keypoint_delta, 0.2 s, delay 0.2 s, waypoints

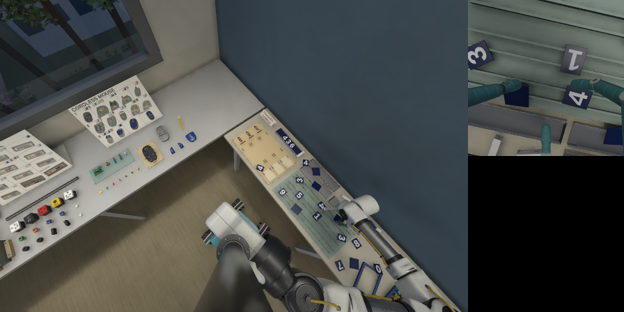R 545 1094 83, 2 100 -3, -32 3 95, 82, tips 0 -47 199, 41 24 200, -41 24 200. Base. Camera 1142, 0 93 36, 100 0 0

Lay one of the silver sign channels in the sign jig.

R597525487472504505514497505t500500501i500500500m500500500 B500500500
